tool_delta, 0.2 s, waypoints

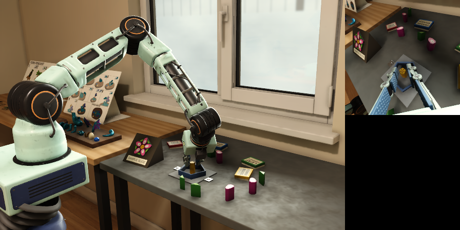R 52 486 1157, -11 71 70, 99 0 15, 28. Base. Camera 1343, -1 27 96, 100 4 0

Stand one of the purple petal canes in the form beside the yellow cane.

R513502489500500500516 B500500500
